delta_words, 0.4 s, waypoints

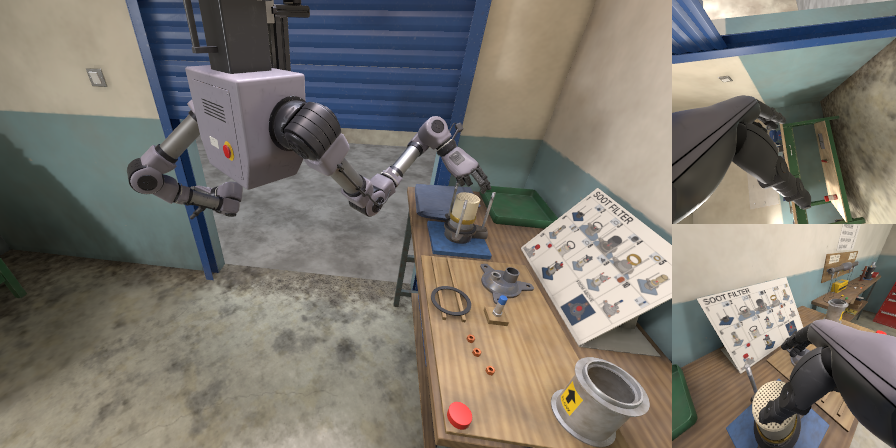R 469 436 942, 54 82 17, 32 -1 -95, 89, tips 15 -5 124, 25 101 126, 5 98 126, -11 40 66, -27 38 59. L -601 654 1115, -79 49 -36, 49 16 -86, 96, tips 15 12 123, 26 -105 124, 5 -106 125, -16 -106 122, -40 -102 103. Base. Camera 1543, 1 54 84, 100 -1 0

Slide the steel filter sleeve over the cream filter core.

R left 8 down 1 near 114 tipaway 4 cw 7 tipright 17 close 1t500500500i500498500m500500500r500500500l500500500 L left 1 near 1t500500500 B500500500
